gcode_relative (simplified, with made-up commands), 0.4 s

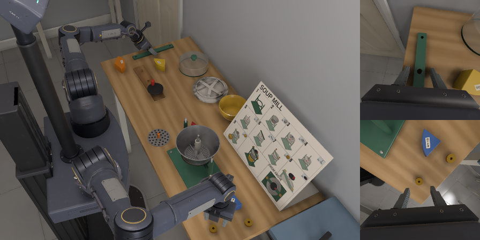R 419 -396 93, 1 0 -100, 78 -62 1, 54. L 446 675 17, 56 11 -82, 20 -98 0, 54. Base. Camera 152 -863 1225, 19 63 -76, 96 -28 0

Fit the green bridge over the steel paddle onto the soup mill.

T2 G91 G1 X-0.2 Y0.1 Z-0.1 A0.4 B-0.1 C0.0 S14.1
